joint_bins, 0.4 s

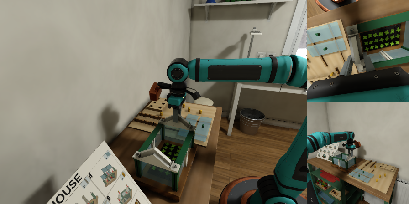R joints -5 -9 102 0 88 11, 557 44 182, 0 0 -100, 10 100 0, 31. Camera 423 697 620, 31 -83 -47, -94 -33 -4

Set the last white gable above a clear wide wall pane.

128 128 127 128 129 128 102
